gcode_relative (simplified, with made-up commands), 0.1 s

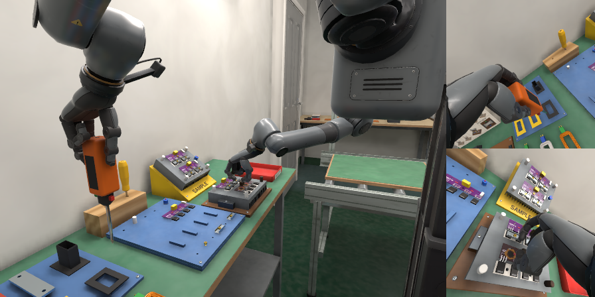R 467 -130 67, -1 1 -100, 99 -16 -1, 8, tips 17 29 108, 26 64 109, 6 43 75, -13 40 67. L 484 389 289, -3 -2 -100, -100 -9 3, 35, tips 16 -20 124, 26 -71 125, 6 -73 124, -14 -43 57. Base. Camera 38 665 414, 51 -82 -24, -85 -52 -2

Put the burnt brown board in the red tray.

T1 G91 G1 X1.2 Y-6.4 Z-0.5 A0.1 B0.0 C-1.2 S8.9
T2 G91 G1 X0.0 Y0.0 Z0.0 A0.0 B0.0 C0.0 S20.0
